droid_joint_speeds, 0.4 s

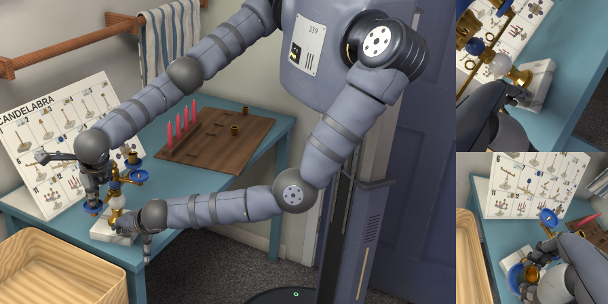R joints 61 -9 -58 29 18 -106 132, 617 -103 182, 1 0 -100, -17 -99 0, 19, tips 15 29 125, 24 64 125, 6 63 125, -10 43 56, -22 42 51. L joints 31 1 -43 51 65 -47 -74, 526 -67 37, 12 -14 -98, -13 98 -16, 96, tips 15 12 123, 21 -106 124, 4 -107 125, -13 -107 122, -28 -104 102. Torso joints 847. Base. Camera 735 935 882, -36 -79 -49, -91 40 3

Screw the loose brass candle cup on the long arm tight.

[-0.04, 0.06, -0.03, 0.14, 0.00, -0.02, -0.05, 0.95, -0.006, -0.030, 0.009, 0.003, 0.014, 0.002, 0.000, 0.012, 0.004, 0.000, 0.000, 0.000, 0.000, 0.000, 0.000, 0.00, 0.00, 0.00, 0.00, 0.00, 0.00, 0.00, 0.00, 0.000, 0.000, 0.000, 0.000, 0.000, 0.000, 0.000, 0.000, 0.000, 0.000, 0.000, 0.000, 0.000, 0.000, 0.000, 0.000, 0.000, 0.000, 0.000]
